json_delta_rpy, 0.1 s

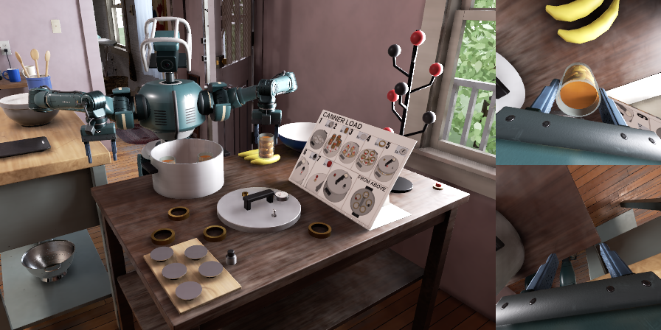R 397 -299 128, -1 0 -100, 0 -100 0, 72. L 424 313 140, 0 0 -100, 39 92 0, 63. Base. Camera 1773 -188 638, -88 28 -39, 30 95 0

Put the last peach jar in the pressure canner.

{"left": {"position": {"x": -3.7, "y": -20.6, "z": 13.9}, "rotation": {"roll": 0.0, "pitch": 0.0, "yaw": 1.0}, "grip": 0.48}}
